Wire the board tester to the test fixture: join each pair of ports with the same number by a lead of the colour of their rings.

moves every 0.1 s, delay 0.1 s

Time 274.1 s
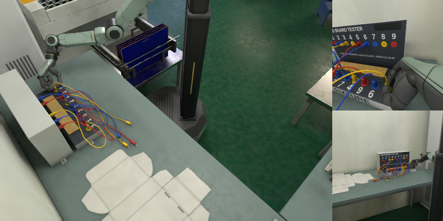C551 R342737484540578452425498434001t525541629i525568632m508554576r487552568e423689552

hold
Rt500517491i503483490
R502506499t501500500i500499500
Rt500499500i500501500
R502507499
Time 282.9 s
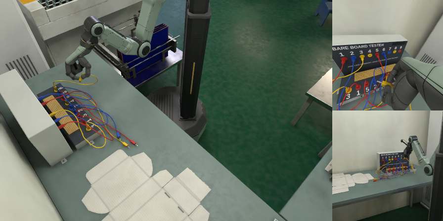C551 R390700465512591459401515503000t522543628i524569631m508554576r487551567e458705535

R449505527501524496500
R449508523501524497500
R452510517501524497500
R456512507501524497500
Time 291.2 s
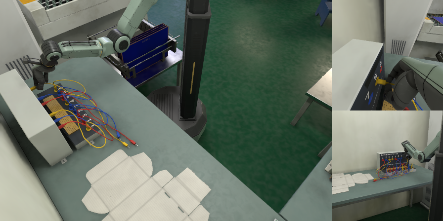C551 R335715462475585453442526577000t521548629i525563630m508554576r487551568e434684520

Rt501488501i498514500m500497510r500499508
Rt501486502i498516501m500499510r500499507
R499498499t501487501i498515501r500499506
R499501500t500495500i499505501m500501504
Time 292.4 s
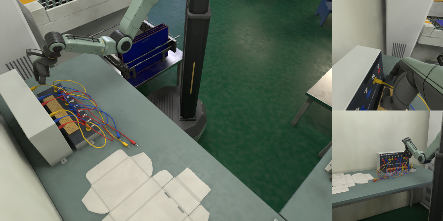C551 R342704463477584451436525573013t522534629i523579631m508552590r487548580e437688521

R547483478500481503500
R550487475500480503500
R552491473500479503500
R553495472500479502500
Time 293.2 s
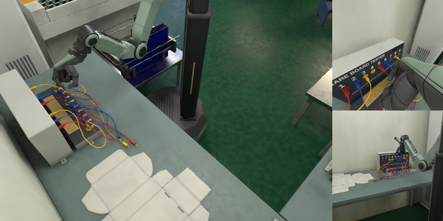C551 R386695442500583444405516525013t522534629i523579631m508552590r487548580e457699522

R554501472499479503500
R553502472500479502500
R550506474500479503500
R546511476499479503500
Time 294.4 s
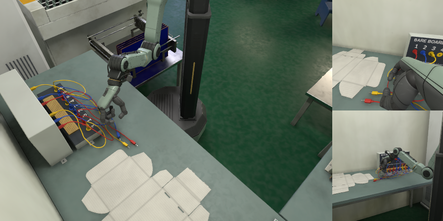C551 R441722414534586461422502437013t522534629i523579631m508552590r487548580e475707531

R515536492500488501500
R510529495500492501500
R505520497499496501500
R502512500
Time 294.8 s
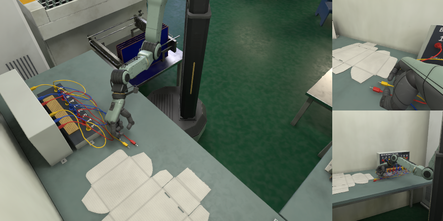C551 R449737410538587468436500423013t522534629i523579631m508552590r487548580e475708532

R500505500500500500500
hold
R499500500
hold
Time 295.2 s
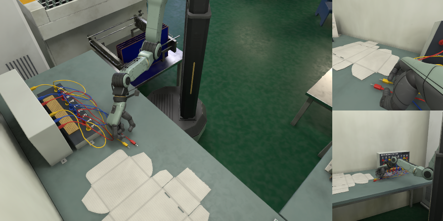C551 R449741410538587468437500423013t522534629i523579631m508552590r487548580e476708532

hold
hold
R503502498t500502500i500498500
R506505495t501503499i501495498m500500499r500500499
R509510492t501500500i500498500m499500500r500501500
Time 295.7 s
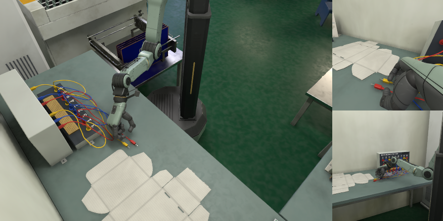C551 R450742409538587468437500423011t522535629i523578631m508552590r487548580e476708532

R512514490t500501500i500498500
R511514491t500507497i501493497m500500498r500500498
R508513494t500501500i500501500m501500500r500499500
R505509497t500499501m500500501
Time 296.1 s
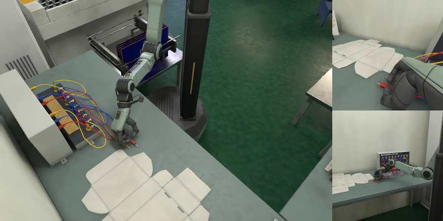C551 R454747405538587468437500423004t523539627i524572629m508552588r487549579e477707530

R503505498r500500501
R503504501
R503504503
R503505505
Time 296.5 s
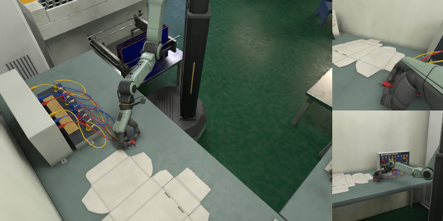C551 R456749405538587468437499423008t523537629i524575630m508552590r487548580e478707530

R504506506501499499500i499502501
hold
Ri499500501
hold
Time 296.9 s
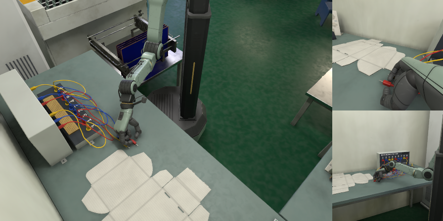C551 R457749406538586467437498422010t522536629i523578631m508552590r487548580e478708532

hold
R501507502t500502500i500497500
R501508502t500502499i500497499m500500499
R501509502t501508496i502491496m500500497r500500497
Rt502515493i503485493m500500496r500500496
R501507502t502518491i503482491m500500496
R501505501t501514494i501487495m500500496r500500497
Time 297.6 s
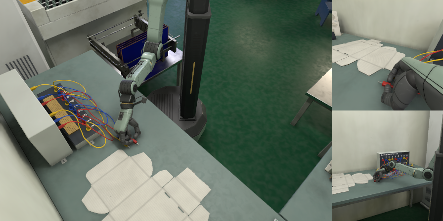C551 R457749406538586467437498422000t523543626i525571627m508552587r487548577e478708532

Rt501510496i501491497m500500496r500500497
Rt501506497i501494498m500500496r500500497
Rt501503498i501496498m501500496r500501497
Rt500500499i500498499m501500496r500501497
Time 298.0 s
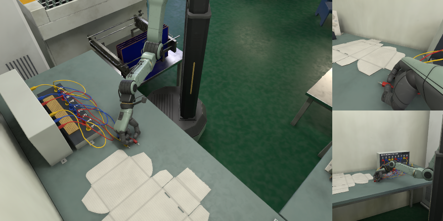C551 R457749406538586468437499422000t523544627i524572629m508552581r487548573e478708532

Rt500499500i500500501m500500497r500500497
R501504501i500501501m499500500r500499500
R501502501t500501500m499500503r500499502
R499497501r500500502
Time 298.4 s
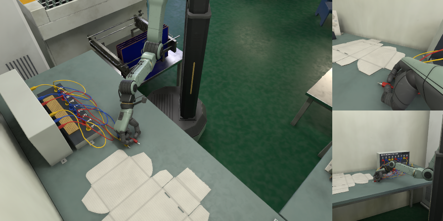C551 R457749406538586468437499422000t523542627i525570628m508552578r487549570e478708532

R497491503t500499500i499502500m500500501
R494485504t500496500i499503500m500500502r500500502
R492483507t500492501i499506501m500500505r500500504
R491484508t499493502i499505502m500500503r500500505
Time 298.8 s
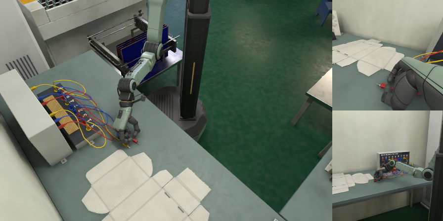C551 R456746407539587469437500422002t523541626i524573628m508552581r487548572e478708532

R490488508500500500500m500500503r500500505
R491493506i500502501m500500505
R494497505r500500502
R497499503
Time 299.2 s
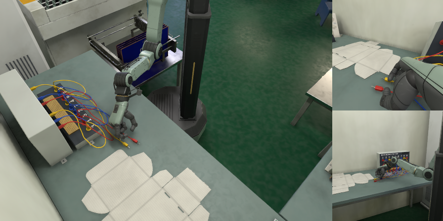C551 R452740411539587468437500422011t522535628i523578630m508552586r487548579e477709533

Rt500499500
hold
hold
R502503498502499503500t500502500i500498500
R505507496504497505500t500504499i500496499
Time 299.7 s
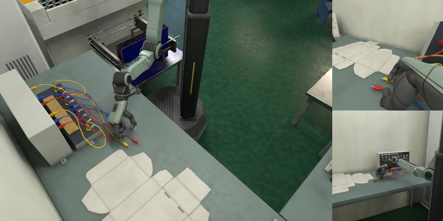C551 R451740411539587468437500422013t522534628i524579630m508552589r487548579e477709534

R509512492506496508500t500501500i500499500
R512516490507495510500t500502499i500497499
R511517491506496508500t501507498i501492497m500500497r500500497
R508514494503498505500t500499500i500500501m500500501r500500501
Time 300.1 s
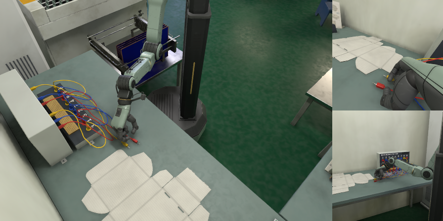C551 R454746409530593478442500419009t522536628i524576630m508552589r487548579e478707529

R506510496501499502500t500498501r500500501
R503507499t500496502i499504502
R502506500i499503501
Ri499503501
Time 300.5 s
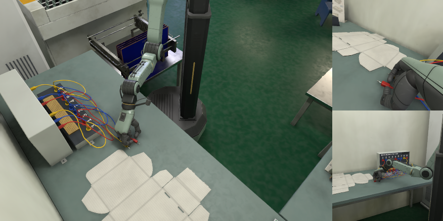C551 R456749407526595481444499417007t522537628i524574630m508552590r487548579e478706527

Ri499503501
hold
Ri500499500
Rt500503500i501497500
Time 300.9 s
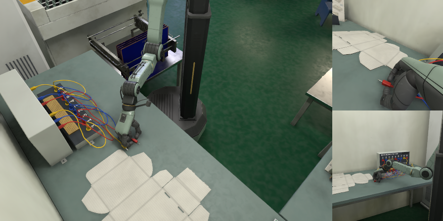C551 R457751407527595482444500417009t522536629i523577631m508552590r487548579e479706527

Rt500505500i501495500
Ri501495500
Ri500495500
Ri500495500
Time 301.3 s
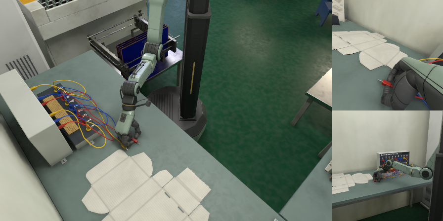C551 R457751407527595482444500417003t523540629i524573631m508552590r487548579e479706527

Rt500497500i500499500
Rt501507496i502492495m500500498r500500499
Rt502519489i504482488m500500496r500500497
Rt504528482i506475482r500500496
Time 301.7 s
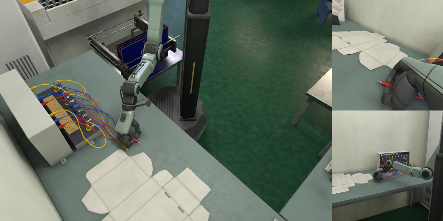C551 R457751407527595482444500417001t523540628i525569630m508552589r487548579e479706527

Rt504527483m500500496r500500496
Rt504529483i506474482m500500496r500500497
Ri506473481m500500496r500500497
Rt505528482m500500496r500501497
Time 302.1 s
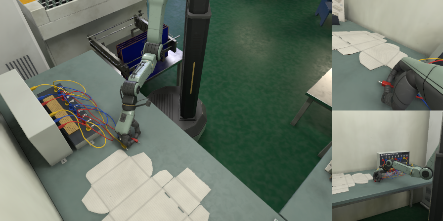C551 R457751407527595482444500417000t522542628i524569631m508552584r487548574e479706527

hold
Ri506473479m500500496r500501497
R500500500
R499497501m500501497r500501497
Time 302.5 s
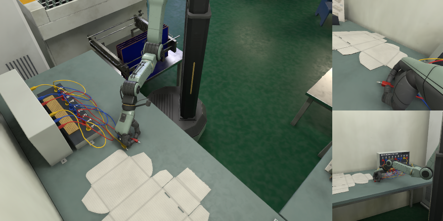C551 R457751407527595482444500417000t522542628i525569631m508552579r487550571e479706527

R498493502
R495487504500502500500
R491480507500504499500m500501499r500501499
R485473512501507497500
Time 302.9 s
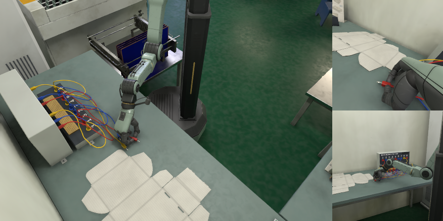C551 R456748408527595481443500418000t522542628i525569631m508553576r487550568e478707527

R479467517501510496500
R474462521501514496500
R470460524501516495500
R468460526501517494500
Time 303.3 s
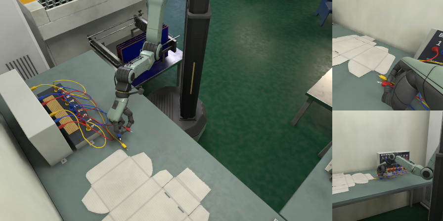C551 R447734414528593477431503428000t522542628i525569631m508554576r487551567e477707529

R465461527502518494500
R464462528502518494500
R464463529501518494500
R463466530502518495500
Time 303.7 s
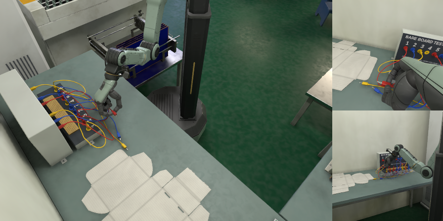C551 R433716426530591470415511449000t522542628i525569631m508554576r487551567e472706529

R461469530502518495500
R460475531502518494500
R458481533501518494500
R456487535501518494500
